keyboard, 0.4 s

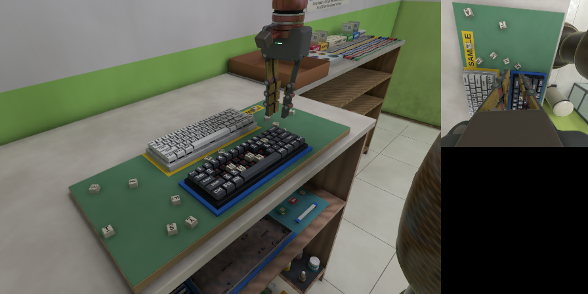R 130 272 584, -1 100 0, 76 0 -65, 22. Camera 364, -2 54 84, 100 3 0

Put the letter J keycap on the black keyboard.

> d45 f3 w79 q6
